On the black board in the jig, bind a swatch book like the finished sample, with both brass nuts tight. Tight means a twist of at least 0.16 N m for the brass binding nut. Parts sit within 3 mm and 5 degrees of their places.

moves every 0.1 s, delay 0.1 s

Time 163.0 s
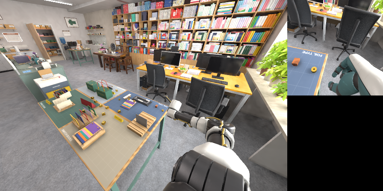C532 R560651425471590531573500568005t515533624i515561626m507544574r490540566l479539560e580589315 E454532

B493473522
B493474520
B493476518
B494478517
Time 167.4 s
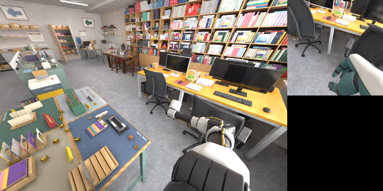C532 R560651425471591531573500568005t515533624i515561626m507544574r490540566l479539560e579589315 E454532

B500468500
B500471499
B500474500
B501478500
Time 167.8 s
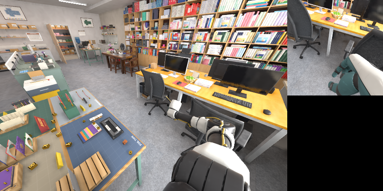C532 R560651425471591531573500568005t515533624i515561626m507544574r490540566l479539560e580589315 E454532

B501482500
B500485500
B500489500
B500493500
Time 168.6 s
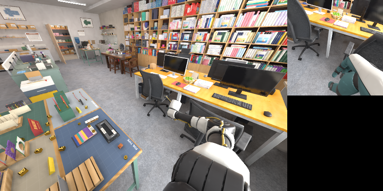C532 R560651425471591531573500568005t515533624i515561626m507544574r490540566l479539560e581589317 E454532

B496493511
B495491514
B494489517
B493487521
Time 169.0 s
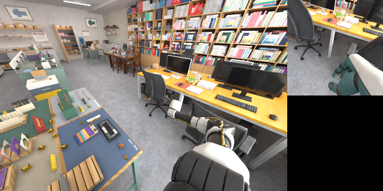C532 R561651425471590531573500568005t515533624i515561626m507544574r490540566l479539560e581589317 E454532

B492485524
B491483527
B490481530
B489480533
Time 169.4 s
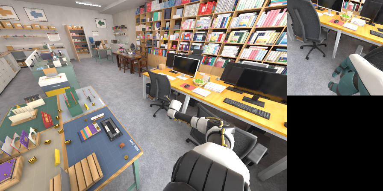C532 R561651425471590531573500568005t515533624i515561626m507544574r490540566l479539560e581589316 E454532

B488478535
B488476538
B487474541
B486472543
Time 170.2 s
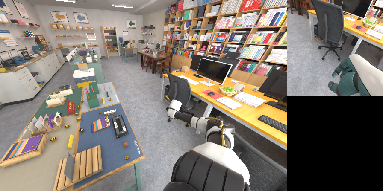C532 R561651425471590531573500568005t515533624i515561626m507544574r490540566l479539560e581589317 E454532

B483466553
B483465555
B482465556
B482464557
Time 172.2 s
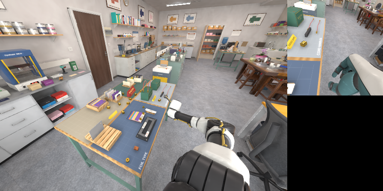C532 R560651425471590531573500568005t515533624i515561626m507544574r490540566l479539560e580589315 E454532

B485471545
B486473543
B487475540
B488477537
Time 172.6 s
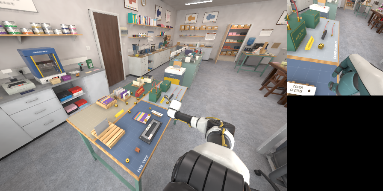C532 R560651425471590531573501568005t515533624i515561626m507544574r490540566l479539560e580589315 E454532

B488478535
B489480532
B491482529
B492483526
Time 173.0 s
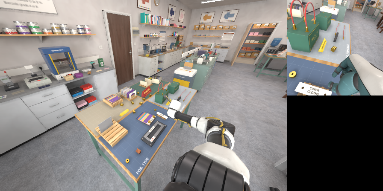C532 R560651425471590531573500568005t515533624i515561626m507544574r490540566l479539560e581589317 E454532

B492485522
B493488520
B495490517
B496492513
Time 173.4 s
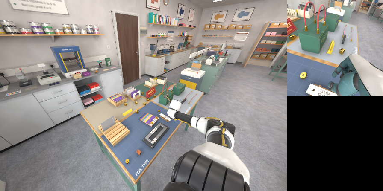C532 R560651425471590531573501568005t515533624i515561626m507544574r490540566l479539560e580589316 E454532

B496494509
B498496506
hold
hold
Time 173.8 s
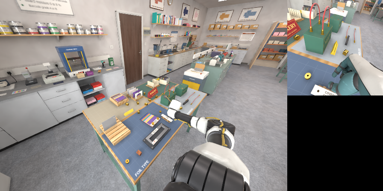C532 R560651425471590531573500568005t515533624i515561626m507544574r490540566l479539560e581589317 E454532

hold
R497505493
R495512488
R493516485
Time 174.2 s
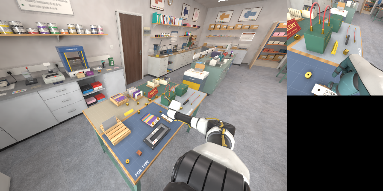C532 R560653424471591531573500568005t515533624i515561626m507544574r490540566l479539560e581589316 E454532

R493515487
R495509491
hold
hold
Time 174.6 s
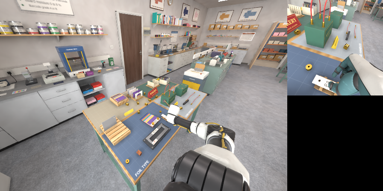C532 R558658420471590531573500568005t515533624i515561626m507544574r490540566l479539560e581594313 E454532

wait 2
R500498499500501499500
R500500499t500489500i500511500
R499505499t500485500i500515500
R499509499
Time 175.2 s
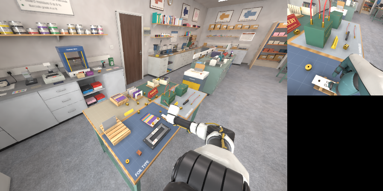C532 R558659420472591531574500568008t515530625i515563626m507544574r490540566l479539560e581595313 E454532

R498511499
R499511499
R499511499
R499510499
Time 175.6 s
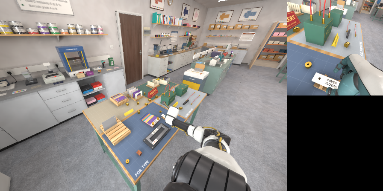C532 R558664420471591531574500568027t515518624i515576626m507544574r490540566l479539560e577600312 E454532

R499511499
R499510499
R499510499
R499507499
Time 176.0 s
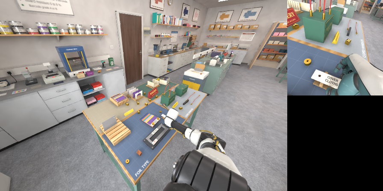C532 R558669420472591531574500568027t515518624i515576626m507544574r490540566l479539560e573605311 E454532

R499503499
R499499499
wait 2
Rt500506500i500494500
hold
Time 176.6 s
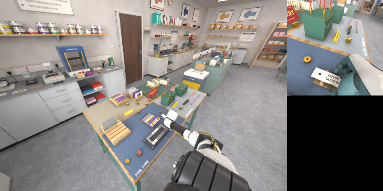C532 R558671420472591531574500568027t515518624i515575626m507544574r490540566l479539560e572607311 E454532

Rt500505500i500494500
Rt500505500i500494500
Ri500494500
Rt500504500i500494500
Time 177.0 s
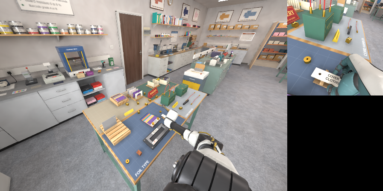C532 R558671420472591531574500568016t515525625i515567626m507544574r490540566l479539560e572607311 E454532

Rt500501499i500497499
Rt500506499i501493498m500500499r500501498l500500498
Rm500500497r500500497l500500497
Rt500507499r500500497
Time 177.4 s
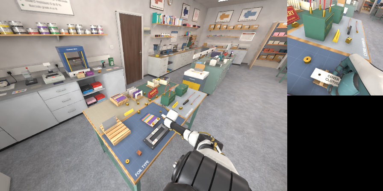C532 R558671420472591531574500568014t515526625i516565626m507544572r490540564l479539558e572607311 E454532

Rm500500497r500500497l501500497
Rm500500497r500500497l501501498
Rm500500497l500501498
hold
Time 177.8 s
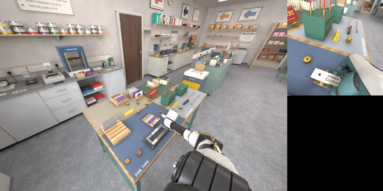C532 R558671420472591531574500568014t515526625i516565626m507544568r490540560l479540554e572607311 E454532

Rm500500498r500501498l500501499
hold
R499494499
R499487499
R500476499
R500466500
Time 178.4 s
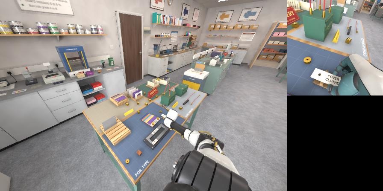C532 R558669420472591531574500568014t515526625i516565626m507544567r490541559l479541554e573606311 E454532

R492468503500506504500
R478479510501516510500
R473486511502525510500
R481484506502530503500
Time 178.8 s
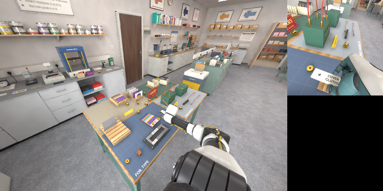C532 R554658422469589535580504560014t515526625i516565626m507544567r490541559l479541554e575600314 E454532

R495476497501532496500
R506468488501533493500
R507463481500533493500
R503461475499533495500t502507499r500501500
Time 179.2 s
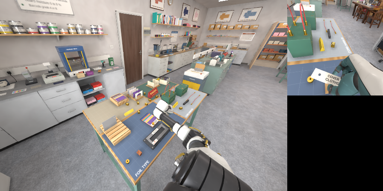C532 R553648421492588547599501515014t515526625i516565626m507544567r490541559l479541554e559609319 E454532

R494465475497529498500
R485472478495523501500
R484482484495515503500
R491491491497507502500
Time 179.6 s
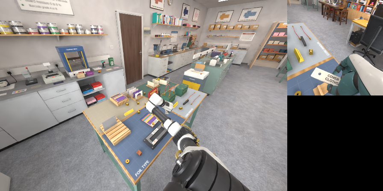C532 R551637413509589544598499481014t516526625i516565626m507544567r490542559l479541554e549610323 E454532

hold
hold
hold
Rt499506498
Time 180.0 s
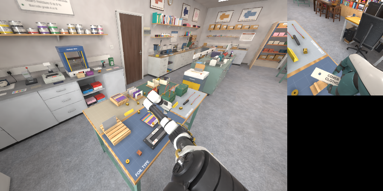C532 R549635411510591541597501475014t516526625i516565626m507544567r490542559l479541554e546609324 E454532

hold
B501501498
B503505492
B507510483
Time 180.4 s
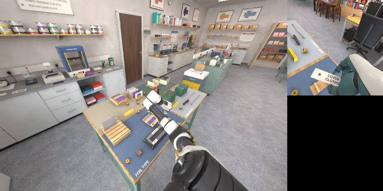C532 R549635411510591541597501475014t515526624i516565626m507544567r490542559l479541554e546609324 E454532

B511515473
B515520464
B519525456
B523530448
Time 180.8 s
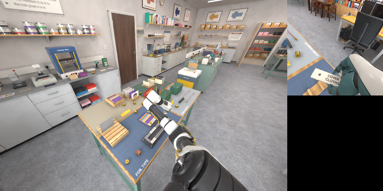C532 R548635411510591541597501475014t515526624i516565626m507544567r490542559l479541554e545610322 E454532

B526533441
Rt502506499i500495499 B528536435
B530538431
B533541426
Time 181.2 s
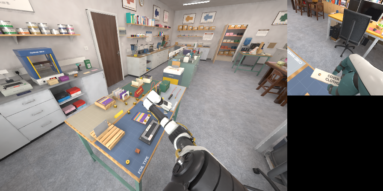C532 R548635411510591541597501475014t516526624i515565626m507544567r490542559l479541554e546609322 E454532

B534542423
B535543421
B535544420
Rt499506499i501494499 B536544419
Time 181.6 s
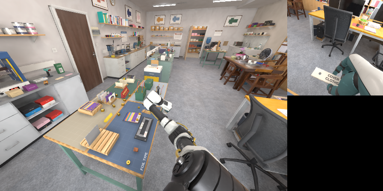C532 R549635411510591541597501475014t516526624i515565626m507544567r490542559l479541554e546609324 E454532

B535543421
B534542424
B532540427
B530538431
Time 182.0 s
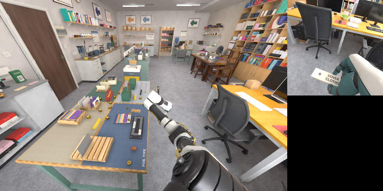C532 R549635411510591541597501475013t515526624i515565626m507544567r490542559l479541554e547609325 E454532

B528536435
B526533441
B522528449
B519524456
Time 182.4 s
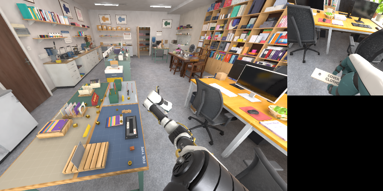C532 R549635412510591541597501475013t515526624i515565626m507544567r490542559l479541554e547609323 E454532

B515520464
B511515473
B507510483
B503505492
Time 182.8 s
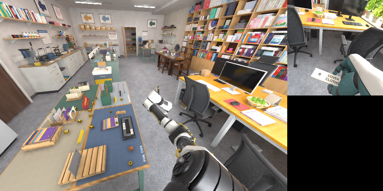C532 R549635411510591541597501475013t515526624i515565626m507544567r490542559l479541554e548609324 E454532

B502503500
B506506505
B511512509
B516518513
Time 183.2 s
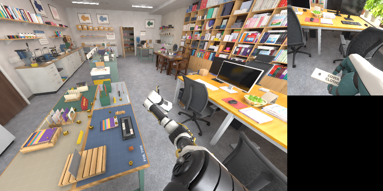C532 R548635411509591541597501475013t515526624i515565626m507544567r490542559l479541554e543609324 E454532

B522524518
B527530522
B531535525
B535539528
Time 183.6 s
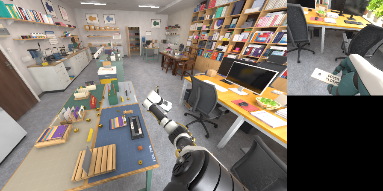C532 R548635411510591541597501475013t515526624i515565626m507544567r490542559l479541554e545610324 E454532

B537542530
B540546533
B543549536
B545551538
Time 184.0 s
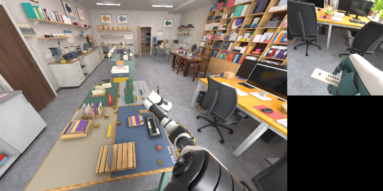C532 R548635411510591541597501475013t515526624i515565626m507544567r490542559l479541554e540609324 E454532

B546553538
B546553538
B546553538
B545552538
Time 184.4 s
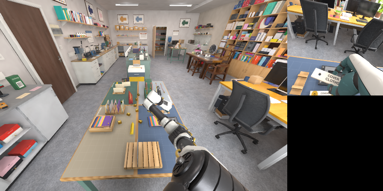C532 R549635411510591541597500475013t515526624i515565626m507544567r490542559l479541554e547610323 E454532

B545552537
B543549536
B540546534
B537543531
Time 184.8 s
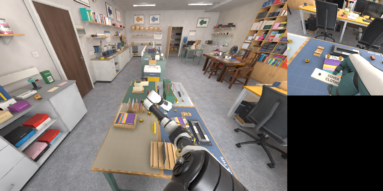C532 R549635411510591541597500475013t515526624i515565626m507544567r490542559l479541554e542609324 E454532

B534539528
B531535525
B527530522
B522524518
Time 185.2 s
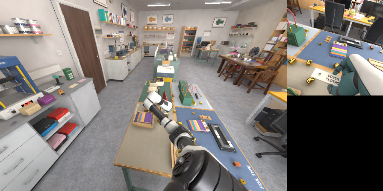C532 R550635411510591541597500475013t515526624i515565626m507544567r490542559l479541554e545609324 E454532

B517518514
B511512509
B506507505
hold
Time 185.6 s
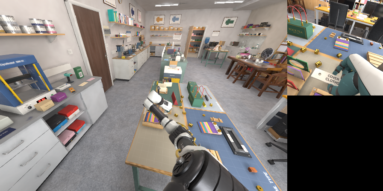C532 R550635411510591541597500475013t515526624i515565626m507544567r490542559l479541554e549609324 E454532

hold
hold
hold
hold
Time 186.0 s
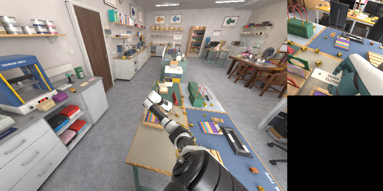C532 R549635411510591541597501475013t515526624i515565626m507544567r490542559l479541554e546609324 E454532

R496507497500499500500
R494518495
R493528493499498499500
R491531492
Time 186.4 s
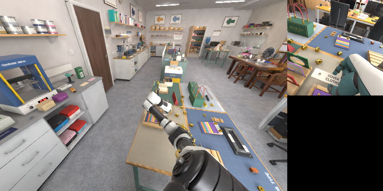C532 R548638411510591541597501476013t515526624i515565626m507544567r490542559l479541554e546611323 E454532

R491529493500498500500
R493523494500498500500
R496512496
hold
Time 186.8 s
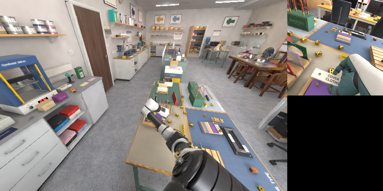C532 R545650408509591540598500478013t515526624i515565626m507544567r490542559l479541554e543616319 E454532

hold
hold
hold
R494502501501501500500
R489505502502502499500
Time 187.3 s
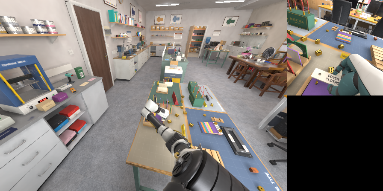C532 R544652408509591540598500479013t515526624i515565626m507544567r490542559l479541554e542616318 E454532

R489507502
R493506501501501499500
R497505500
R499504499
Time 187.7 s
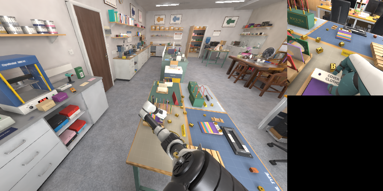C532 R541656409511590542597499477013t515526624i515565626m507544567r490542559l479541554e536617319 E454532

R500503498i501493498
R501503498
R501504498
R500504499
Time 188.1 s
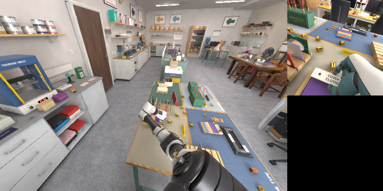C532 R541658409511590542597499477014t515526624i515565626m507544567r490542559l479541554e535618318 E454532

hold
hold
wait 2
Rt500504499i500495499
Rt500501500i500498500
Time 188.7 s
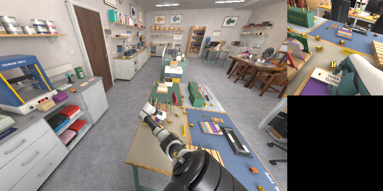C532 R541658409511590542597499477013t515526624i515565626m507544567r490542559l479541554e535618318 E454532

Rt500499500i500501500
Rt500496500i500503500
Rt500494500i500505500
Rt499490500i500510499m500500502r500500502l500499502
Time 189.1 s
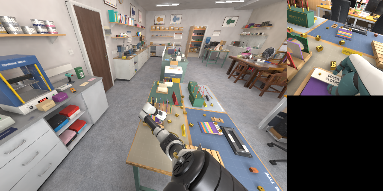C532 R541658409511590542597499477016t515525624i515567626m507544567r490542559l479541554e535618318 E454532

Rt499490500i500507499r500500503l500498503
Rt499492500m499500506r499501503
R500497499m499500506r499500502l501499503
R500492499r500500502
